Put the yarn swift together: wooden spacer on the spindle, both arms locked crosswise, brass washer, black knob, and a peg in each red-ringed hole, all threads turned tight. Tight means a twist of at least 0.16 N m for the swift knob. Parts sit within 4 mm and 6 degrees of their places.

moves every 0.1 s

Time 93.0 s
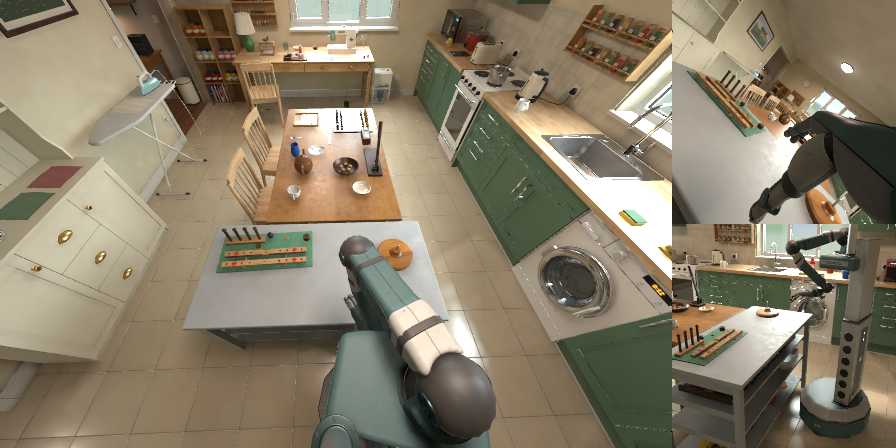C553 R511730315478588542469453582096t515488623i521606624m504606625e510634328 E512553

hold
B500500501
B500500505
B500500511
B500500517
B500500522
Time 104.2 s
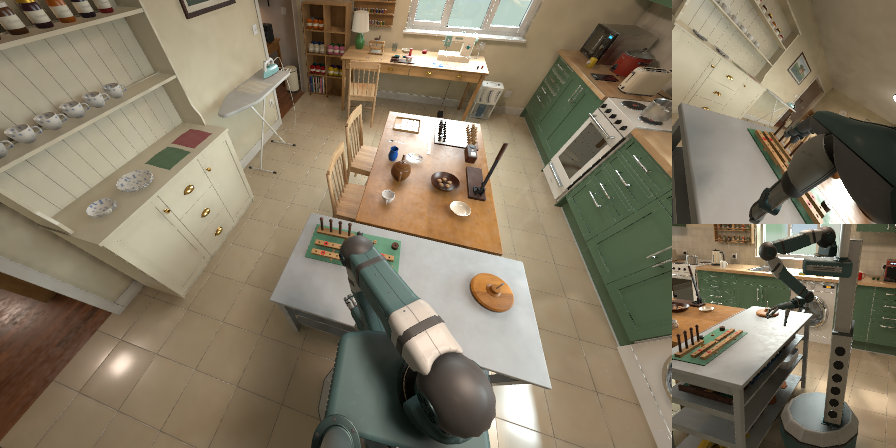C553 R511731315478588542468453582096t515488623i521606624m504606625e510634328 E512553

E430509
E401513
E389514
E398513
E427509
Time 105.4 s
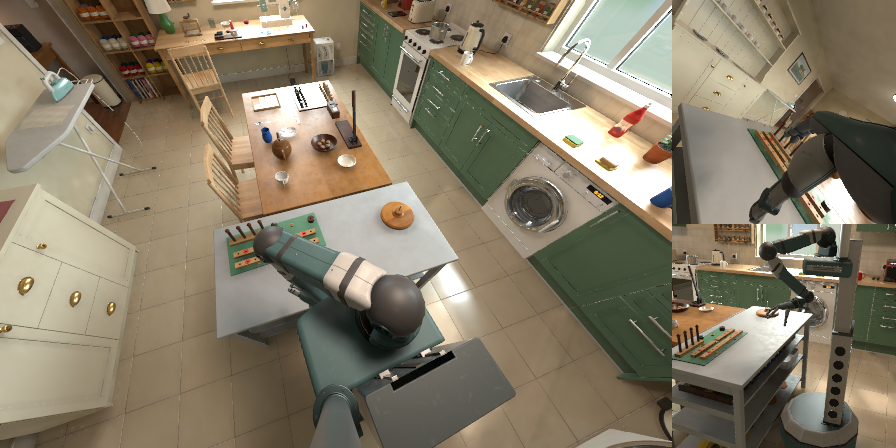C557 R461729311458588522427453550096t515488623i521606624m504606625e453633321 E478557

R497498511499504500500t500512501i500488501m500488500
R494496522497507501500t500511501i500486501
R491493534496511502500t500514501i500487500m500488500
R490492543495514503500t500513500i500488500m500488500
R489491549493515504500t500512500i500495500m500488500
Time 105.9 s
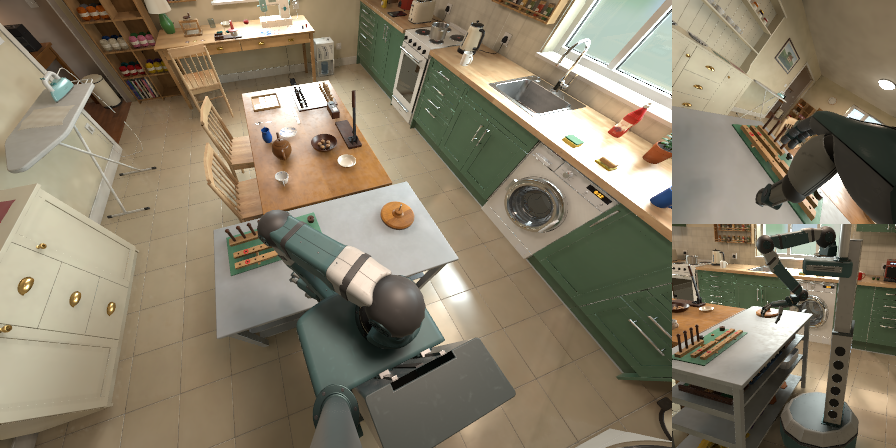C557 R458727321459588523435454560074t515502625i521590625m504593625e457623330 E478557

R489490551492516505500t500505500i500495500m500495500
R489490552491515505500t500504500i500496500m500495500
R490490551491515506500t500505500i500495500m500498500
R490490551491514507500t500502500i500498500m500497500
R491490551491514507500t500507500i500495500m500497500
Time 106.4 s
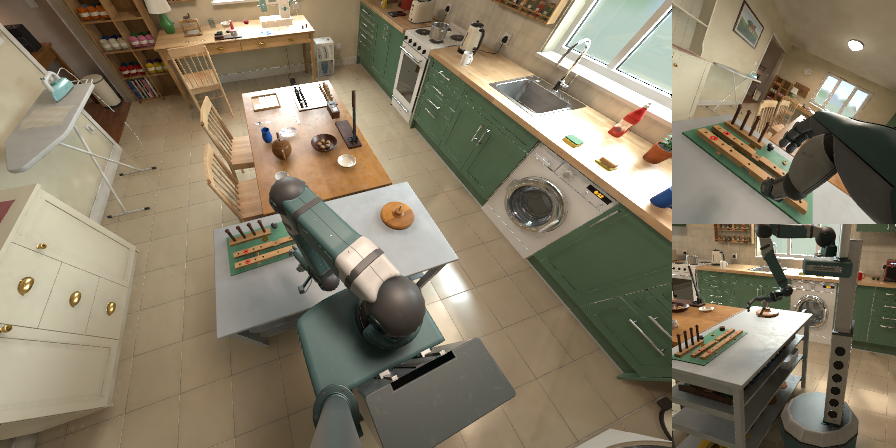C557 R451722350456587521462461584053t515513624i521581625m504582625e468605341 E478557

R491490551491513507500t500499500i500501500m500499500
R492490551492513507500i500501500
R494489551492513508500
R495489550492513508500
R497490550492513508500
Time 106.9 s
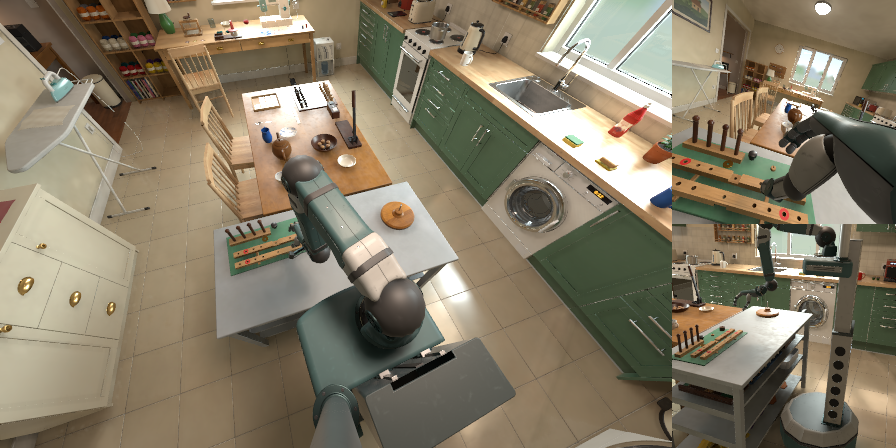C557 R447717377448584518488472595053t515513624i521581625m504581625e477594346 E478557

R500491548492512508500
R503492546493512507500
R506493544494511507500
R509494541494511507500
R512495539495511506500
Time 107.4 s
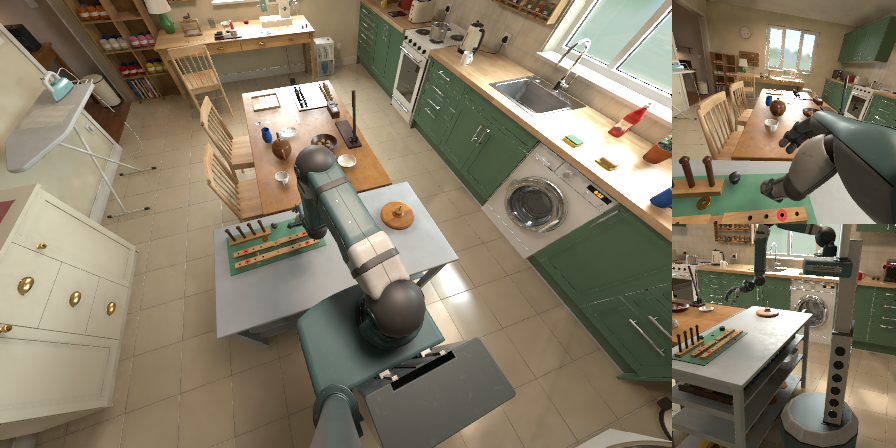C557 R448713400441578519512485598054t515513624i521581625m504581625e485591349 E478557

R514496537496510505500
R514498535496509505500
R514499533496509505500
R513499531497508505500
R513499528498507504500
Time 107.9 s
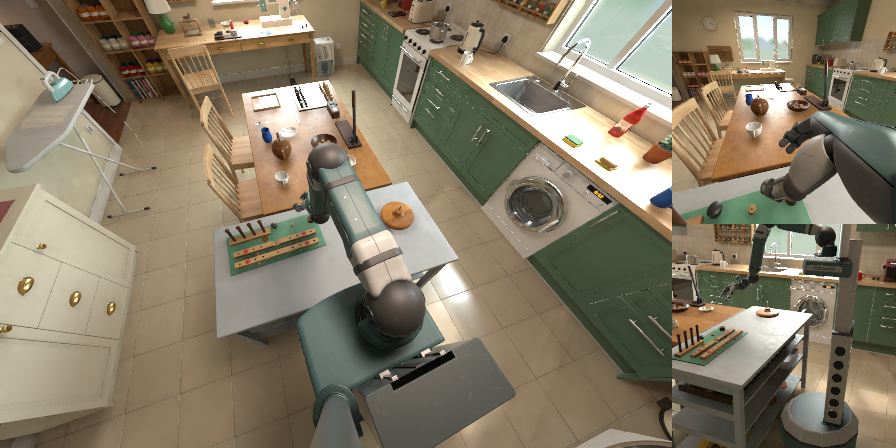C557 R454711418437574524529494595054t515513624i521581625m504581625e491592353 E478557

R512500525498506503500
R511500523498505502500
R509499521499505502500
R508499518499504502500
R507500516499503502500
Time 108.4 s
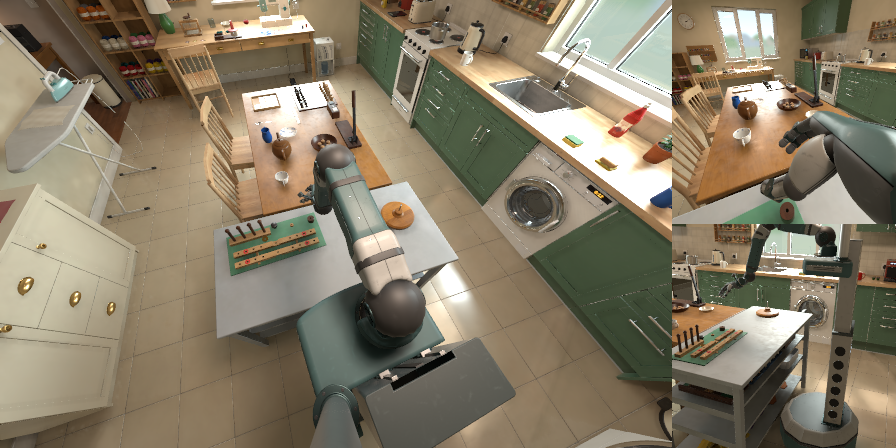C557 R458711430436572528538498592054t515513624i521581625m504581625e495595355 E478557

R506500513499503501500
R505500511
R504500508500501501500
R503500506500501501500
hold
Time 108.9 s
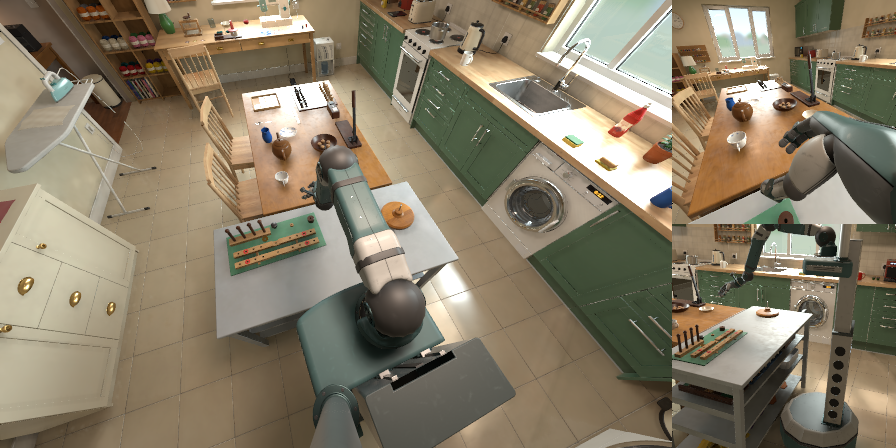C557 R461711435436571529541500591054t515513624i521581625m504581625e497597356 E478557

hold
R500500500500500500500
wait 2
R500502500
R500507500e500507500
R500513500e500514500
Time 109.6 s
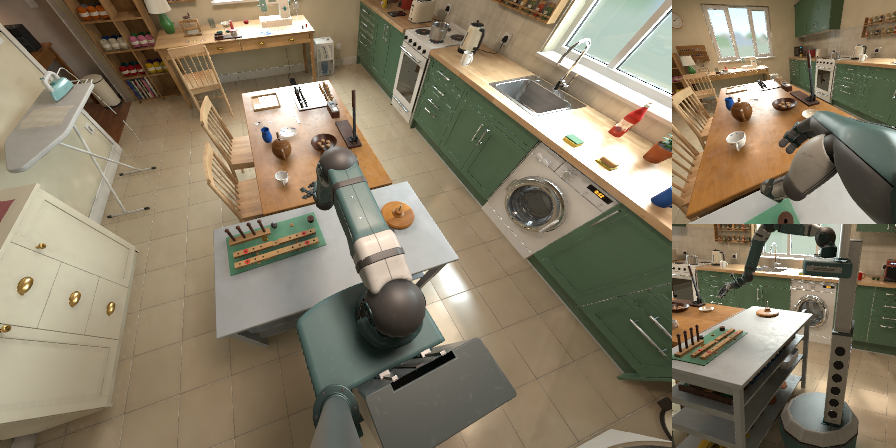C557 R461712435436571529541500591054t515513624i521581625m504581625e497597356 E478557

R500519500e500519500
R500522500e500522500
R500527500e500526501
R501525500e500525501
R501521500e500521500
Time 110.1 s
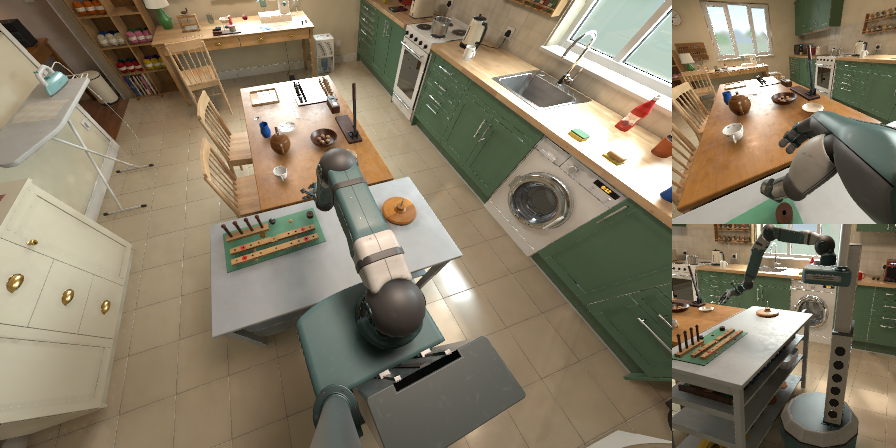C557 R461713435436571529542500591054t515513624i521581625m504581625e497598356 E478557

R500520500e500520500
R500519500e500520500
R500520500e500520500
R500520500e500520500
R500519500e500519500
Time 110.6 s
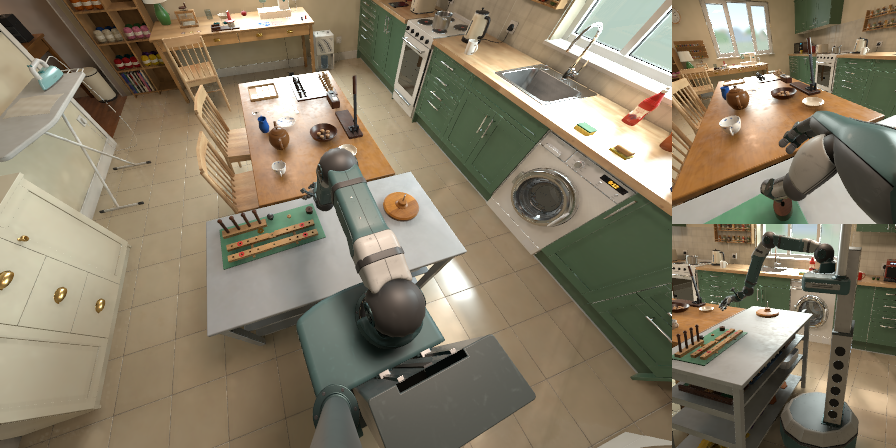C557 R461713435436571529541500591054t515513624i521581625m504581625e497598356 E478557

R500518500e500519500
R500519500e500519500
R500518500e500518500
R500516500e500517500
R501518500e500518500
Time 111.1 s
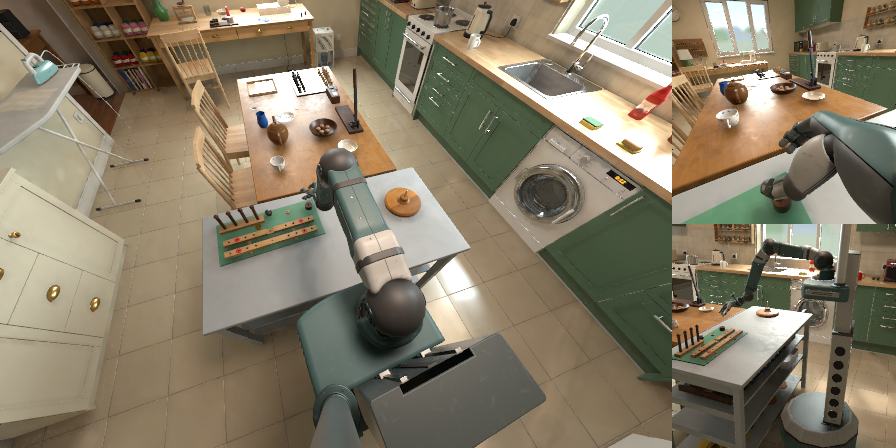C557 R461713435436571529541500591054t515513624i521581625m504581625e497598356 E478557

R501519500e500519500
R500519500e500519500
R500518500e500518500
R500518500e500518500
R500518500e500518500
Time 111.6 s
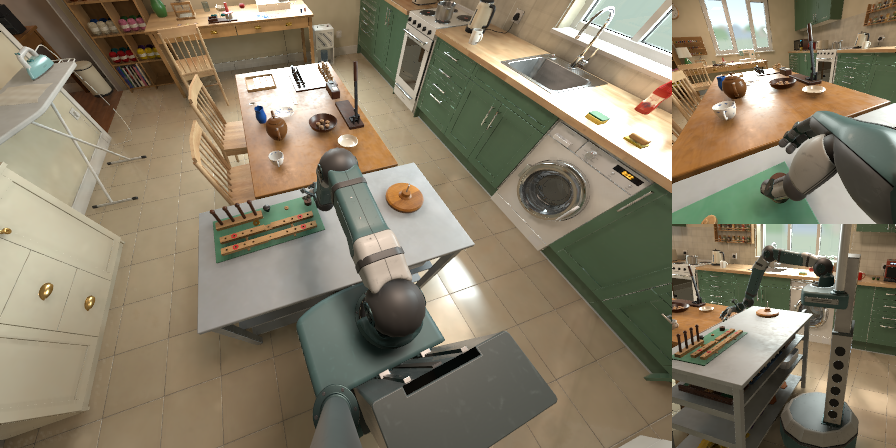C557 R461713435436571529542500591054t515513624i521581625m504581625e497598357 E478557

R500517500e500517500
R500516500e500516500
R500515500e501516500
R500513500e501514499
R500507500
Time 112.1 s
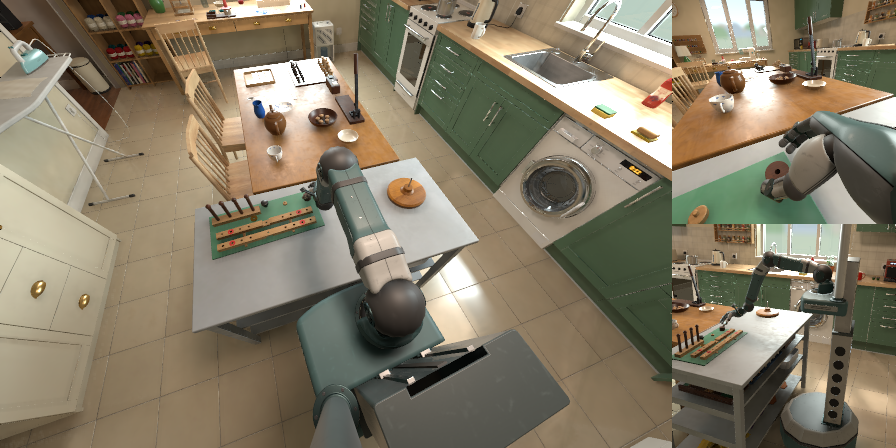C557 R461712435436571529541500591054t515513624i521581625m504581625e497597356 E478557

hold
hold
hold
hold
hold
R500505500
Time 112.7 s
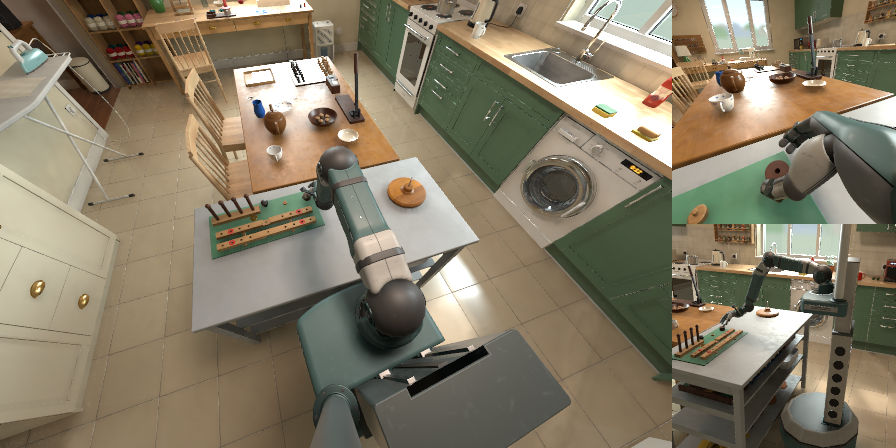C557 R461712435436571529541500591054t515513624i521581625m504581625e497597356 E478557

R499511500
R499514500
R498513501
R499511501
R499509501t500506500i500494500m500494500
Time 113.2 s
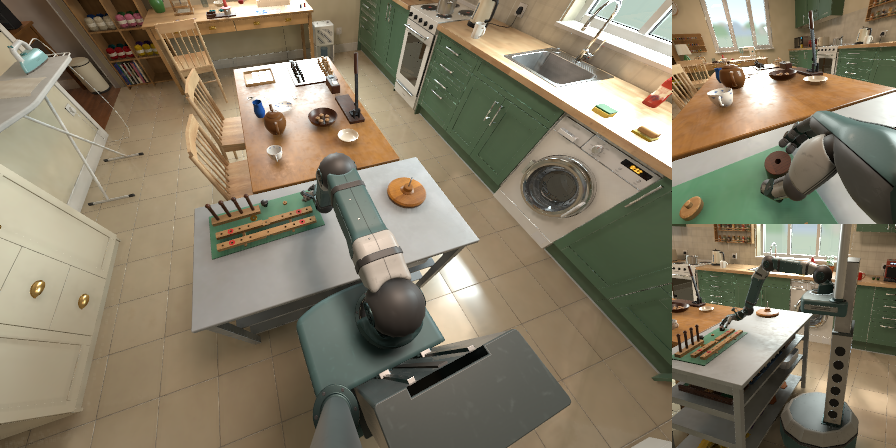C557 R460718436436571529541500591053t515513624i521581625m504581625e496603357 E478557

R499506501t500512500i500488500m500488500
R499503500t500512500i500488500m500488500
R500501500t500506499i500496499m500498499
Rt501515496i500492498m500496498
Rt502526492i499486496m500493497
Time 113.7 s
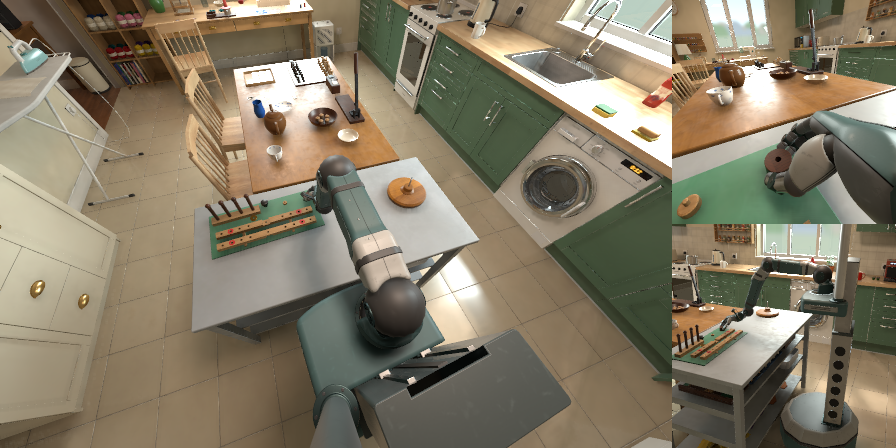C557 R460719436436571529541500591034t515523624i521572625m504572625e496605357 E478557

Rt502526492i499483495m500491497
Rt502526492i499481495m500489497
hold
R500497500
R500494500t502524493i500483496m501491498
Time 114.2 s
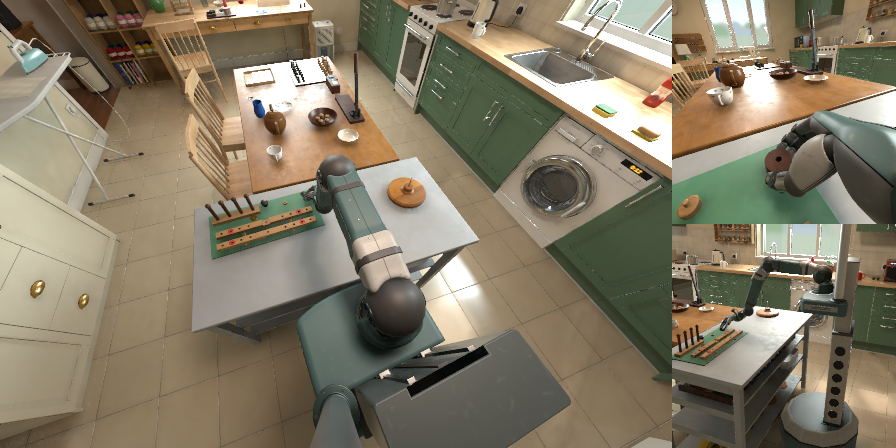C557 R460718436436571529541500591032t515524624i521571625m504571625e496604357 E478557

R500490500t502523494i500485496m501492498
R500487499t502521494i499486496m501493498
R500488500t502519495i499487497
R499492500t502518495i499488497m500494498
R500497500t502517496
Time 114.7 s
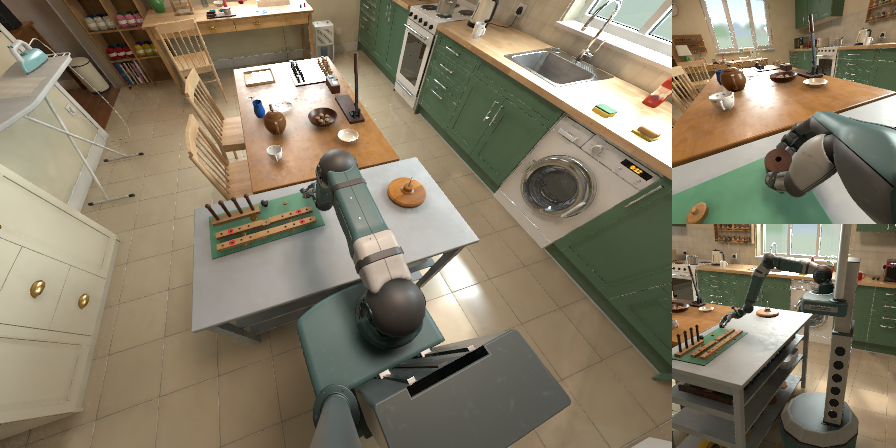C557 R460714436436571529541500591033t515523624i521571625m504571625e496600356 E478557

Ri499489497
hold
hold
R511497500500502500500
R525494501500504500500t502519495i500488497
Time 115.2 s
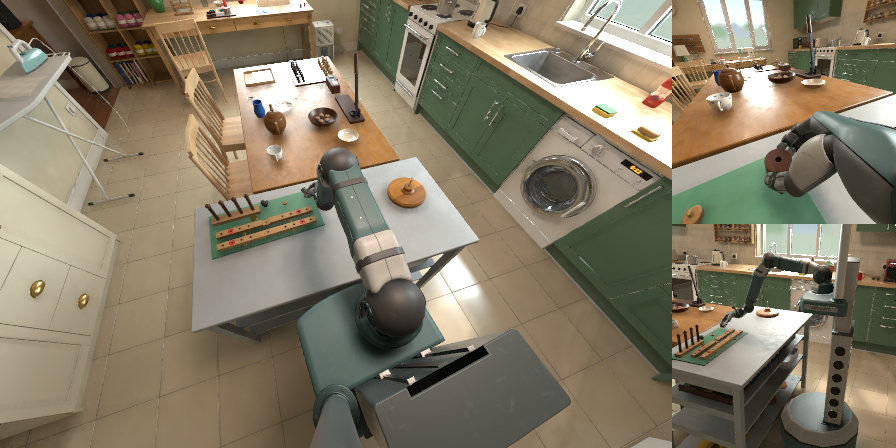C557 R463713436436571530543500590033t515523624i521571625m504571625e497599357 E478557

R539491501500506500500
R547489501500508500500
R551487502500509500500
R553486502500509500500
R554486503500509499500t501520495i499487497
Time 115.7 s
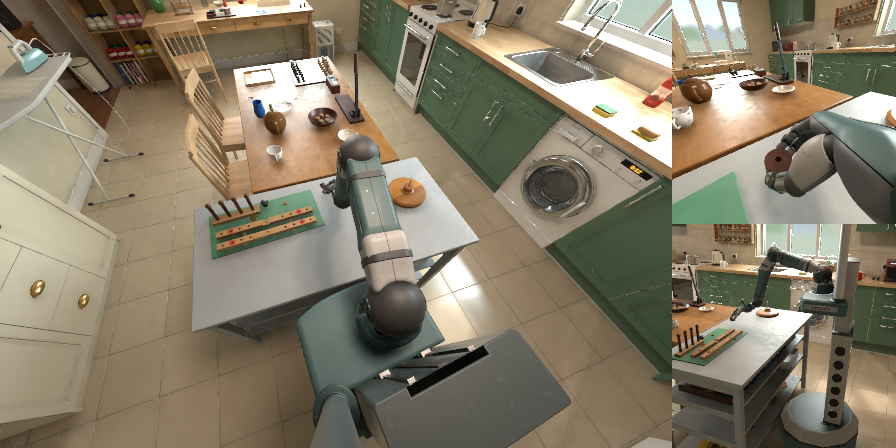C557 R488706437441571539556500583033t515523624i521571625m504571625e509591358 E478557

R555485503500509499500
R555485503499509499500
R555484503499509499500
R554484503500509499500
R554485502500509499500
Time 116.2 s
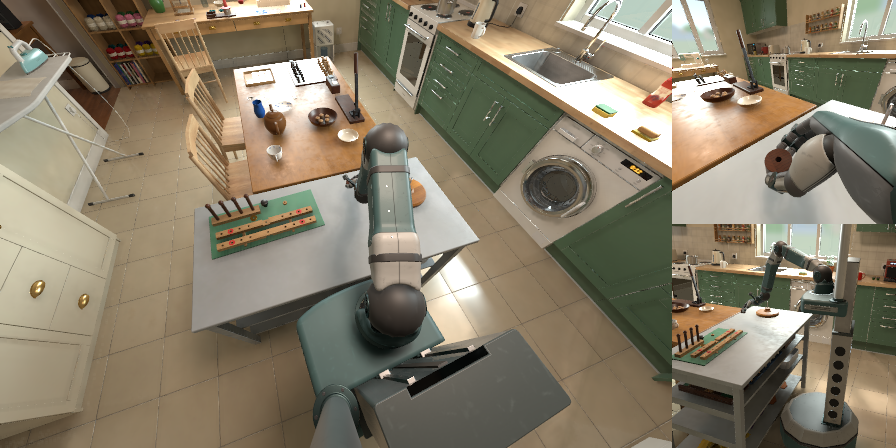C557 R516698438450572548569499573033t515523624i521571625m504571625e523582356 E478557

R555484503499509499500
R555484503499509499500
R555484503499509499500
R555485504499509499500
R555485504499508499500
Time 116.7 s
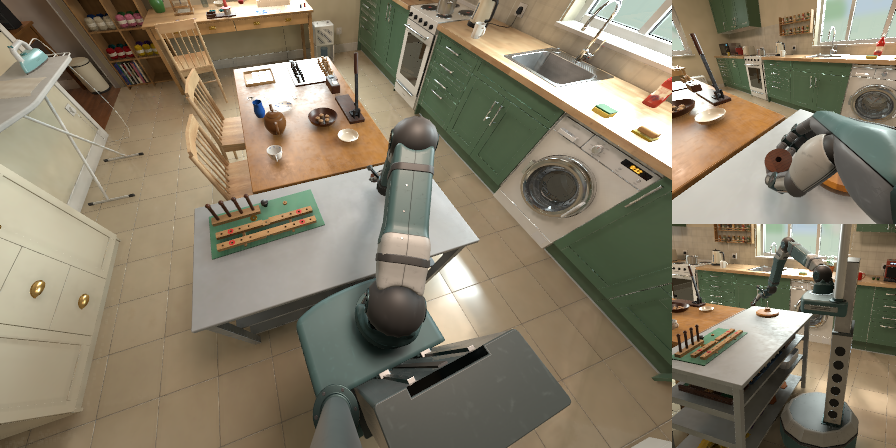C557 R545690440459574554579500561033t515523624i521571625m504571625e536576352 E478557

R554486503499508499500
R551487503500508499500
R549489503500507499500
R545492503499507499500
R542494503499506499500
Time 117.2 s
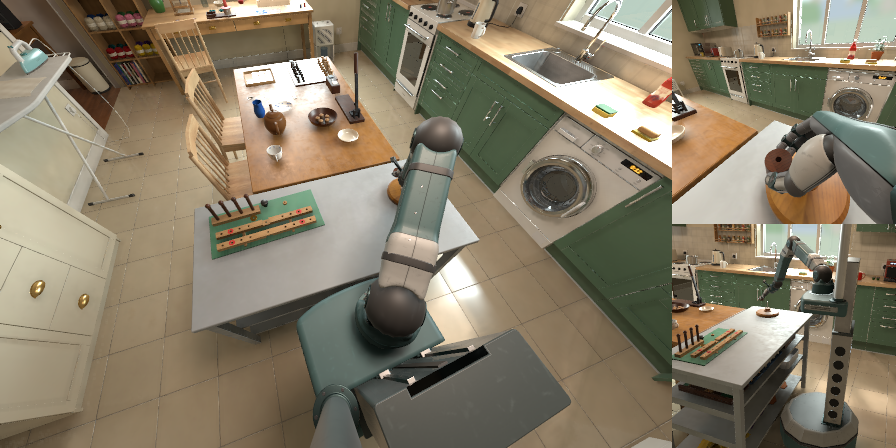C557 R570684442467575558587499550033t515523624i521571625m504571625e547574349 E478557

R537497502500505500500
R533499501500505500500
R529502501500504500500
R525505502500503499500
R518508501500502500500
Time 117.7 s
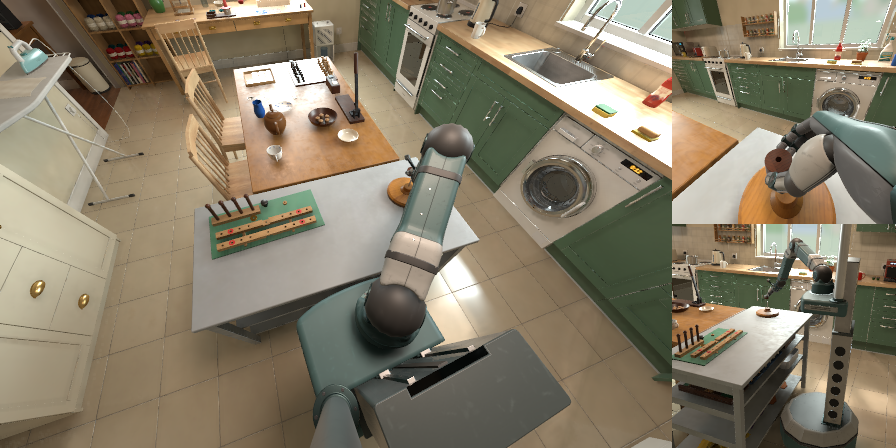C557 R585685443472575560590499543033t515523624i521571625m504571625e554578348 E478557

R513510500500502500500
R508509500
R504507500
R502504500
hold
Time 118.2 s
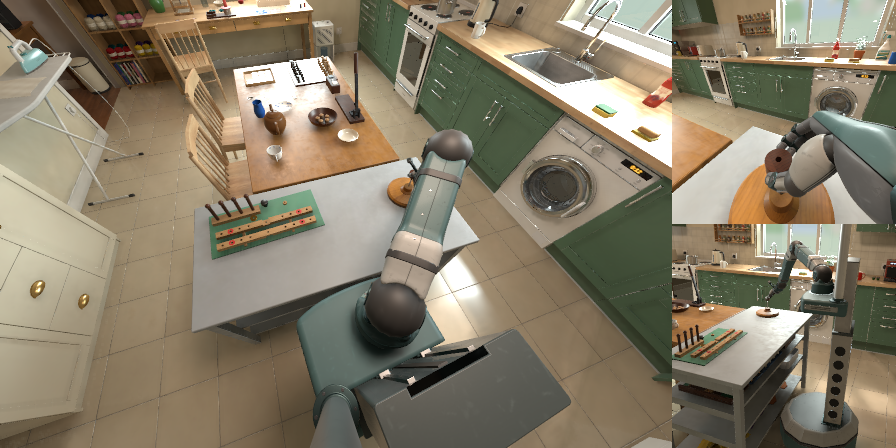C557 R588689443473575560591499542033t515523624i521571625m504571625e556582349 E478557

Rt503519495
hold
hold
R500501499
R500503499
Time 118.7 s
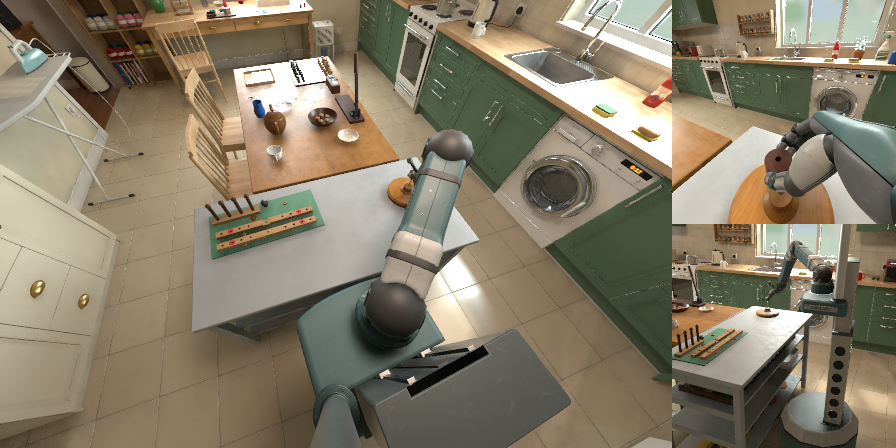C557 R588689443473575560591499542033t516523624i521571625m504571625e556582349 E478557

R501503499t502520495
R501503500
R500503500
R500504500
R500504500
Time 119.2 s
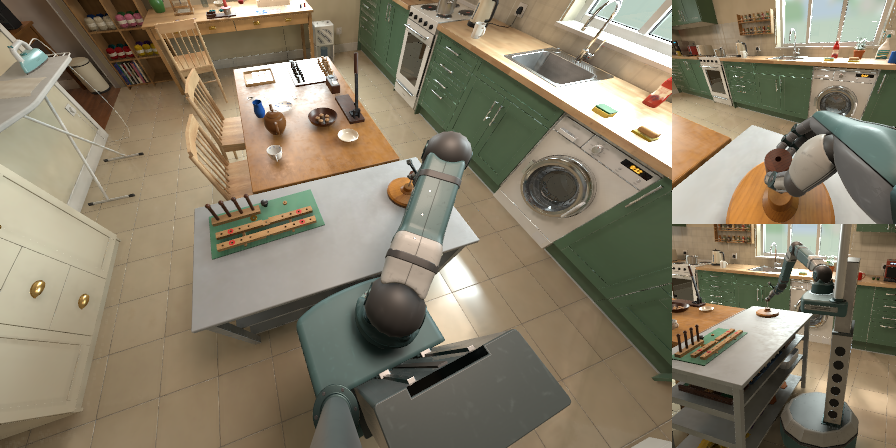C557 R588691443473575560591499542033t516523624i521571625m504571625e556583349 E478557

R500504500
hold
hold
hold
R500504499
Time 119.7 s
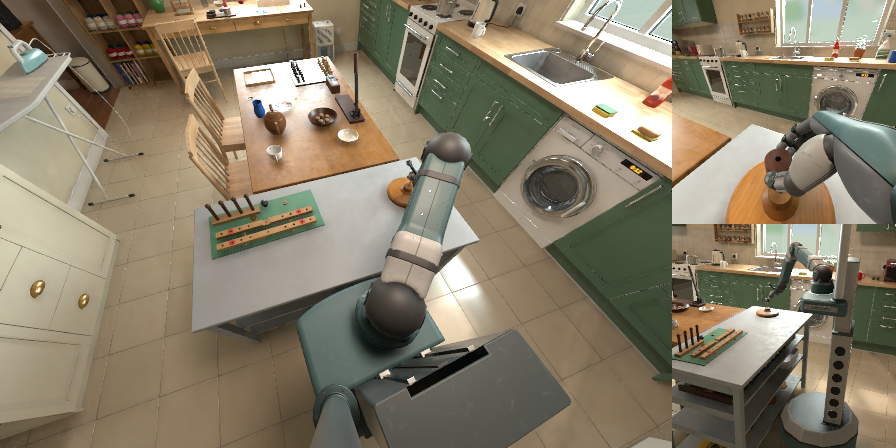C557 R588692443473575560591499542033t516523624i521571625m504571625e556584350 E478557

R500507499
R500511500
R500515500t501520495m501494499
R500518500
R500519500
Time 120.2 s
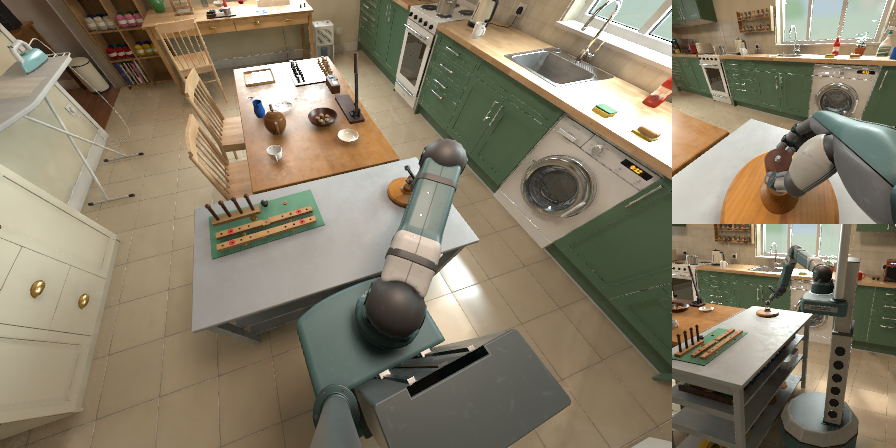C557 R588700443473575560591499542033t515523624i521571625m504571625e557589351 E478557

R500518500
R500517500t501519495
R500513500
R500509500t501514497i499490498m500495499
Rt501505499i500497499m500498499
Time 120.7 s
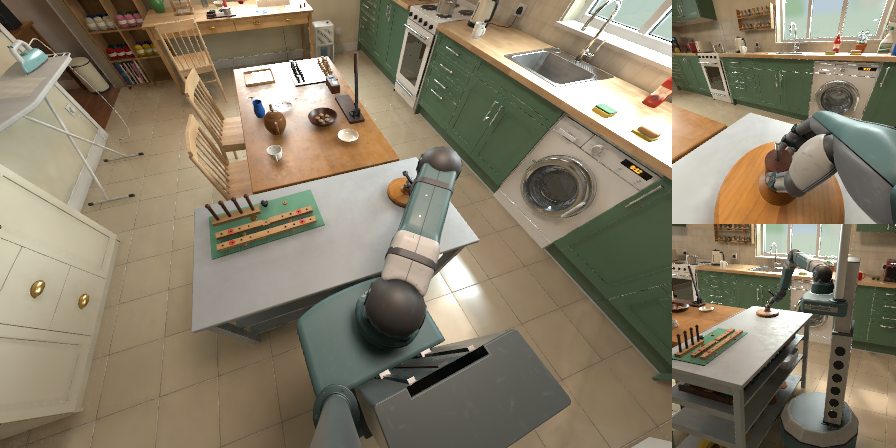C557 R588706443473575560591499542033t515523624i521571625m504571625e558595353 E478557

Rt500499500i500501500m500501500
Rt500497500i500503500m500503500
Rt500496500i500504500m500504500
hold
Rt500497500i500501500m500502500
Rm500501500
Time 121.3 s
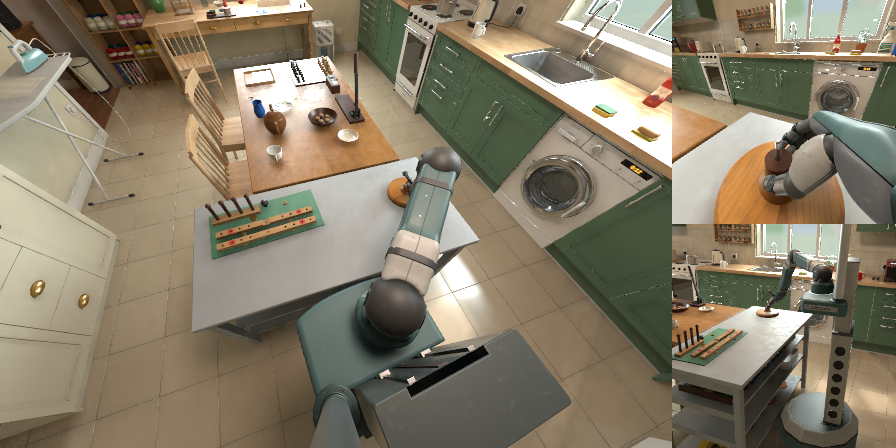C557 R588706443473575560591499542043t515518624i521576625m504576625e558596353 E478557

Rt500496500i500503500m500504500
R501495499
R501490498i500503500
R501484497500501500500
R501479497
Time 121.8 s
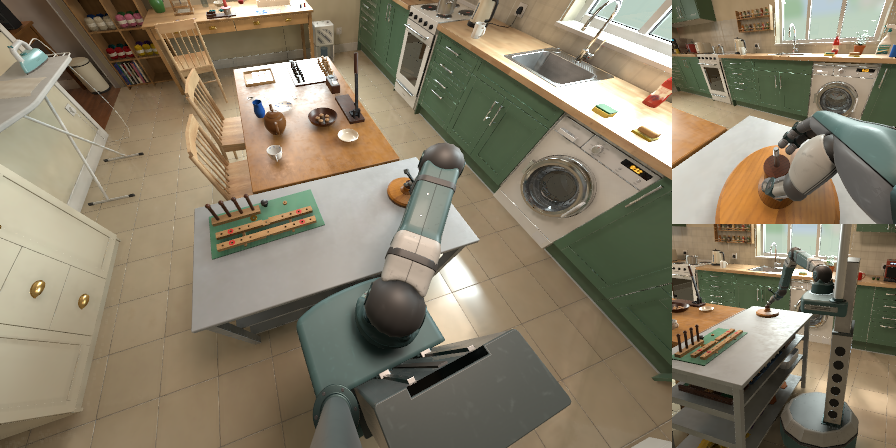C557 R589702442473575561591499542049t515515624i521579625m504580625e558592352 E478557

R501476497
R501475497
R501483498
hold
hold
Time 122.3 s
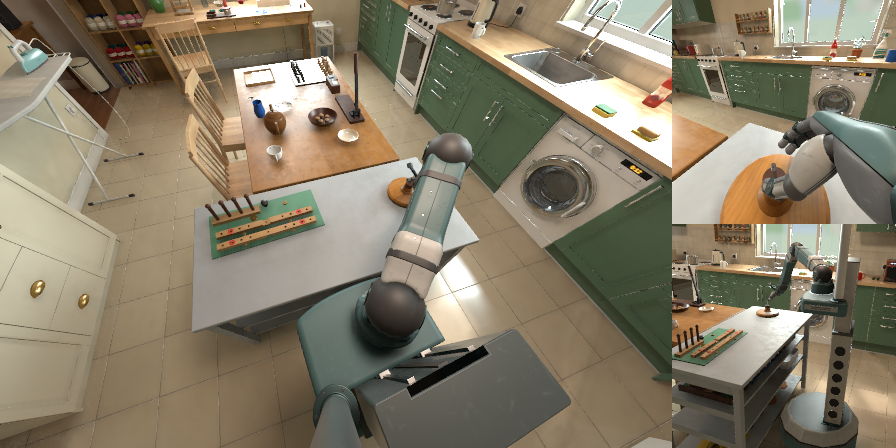C557 R589693441474575560591499541050t515515624i521579625m504580625e557584349 E478557

hold
R493494492500499500500t500501500
R484489484499498499500t500506500i500497500m500498500
R471488479498495498500t500502500m500497500
R460490478496492497500t501506500i500496500
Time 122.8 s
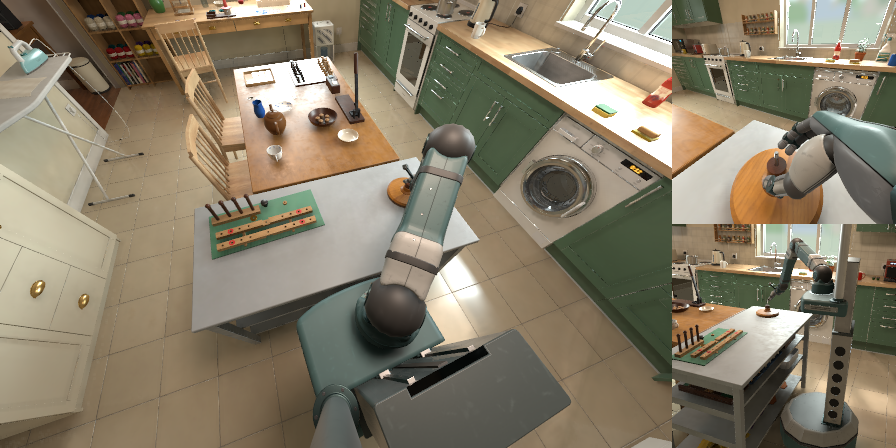C557 R581690434472577558589498546044t515518624i521576625m504578625e554578348 E478557

R451493480495490497500t500499500i499500500m500499500
R447496482495488496500i500501500m500499500
R445499485495487496500i500501500
R444500487495486496500
R443502488495485495500
